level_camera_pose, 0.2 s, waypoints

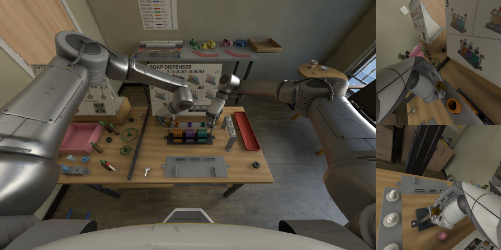R 144 544 464, 0 100 -1, -64 0 -77, 19, tips 16 32 134, 26 68 136, 7 67 135, -12 46 61. L -119 545 462, 0 100 -1, 97 -1 -24, 20, tips 16 -33 134, 26 -69 135, 7 -69 135, -11 -47 60. Base. Head 0 50. Camera 687, 0 77 64, 100 0 0
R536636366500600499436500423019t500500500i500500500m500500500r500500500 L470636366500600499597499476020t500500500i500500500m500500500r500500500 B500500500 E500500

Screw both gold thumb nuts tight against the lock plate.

R536636366500600500436500423004t500509498i499494499m499496499r500501499 L470636366500600499597499476004t500488497i499507498m500504498r500501500
